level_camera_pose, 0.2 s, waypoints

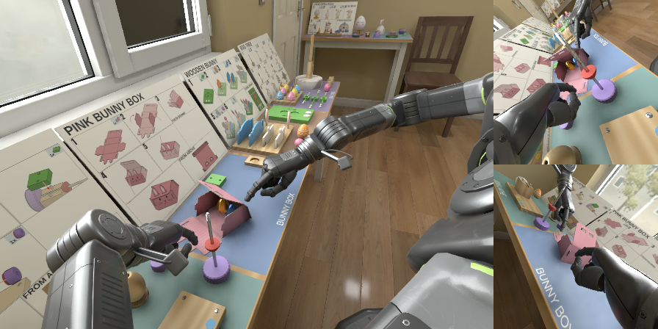R 39 446 532, -36 93 -10, -89 -37 -26, 0, tips 33 78 95, 29 110 121, 5 41 64, -10 37 59, -22 38 54. L -157 446 333, 1 100 6, -26 6 -96, 0, tips 33 -78 95, 29 -110 122, 5 -41 64, -10 -38 59, -22 -38 54. Base. Camera 473, -2 54 84, 100 4 0
R510611383464593490411463474000t500500500i500500500m500500500r500500500l500500500 L461612333501600506474506404000t500500500i500500500m500500500r500500500l500500500 B500500500

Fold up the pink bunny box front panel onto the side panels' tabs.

Rt500500501m500500501r501499501 L461612331502600506475506403001
